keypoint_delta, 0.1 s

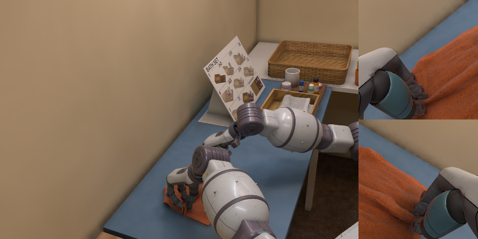R 68 867 1123, 0 100 0, -82 0 57, 0, tips 22 45 154, 31 65 156, 6 64 155. L -53 867 949, -2 100 0, 83 1 -56, 0, tips 21 -43 154, 32 -61 154, 5 -63 154. Camera 1693, -4 50 86, 100 8 0

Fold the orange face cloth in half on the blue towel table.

R502478499499500499499500499t502529489i498481492m500492495 L503478498500500501500500501t503471490i497516493m501505497
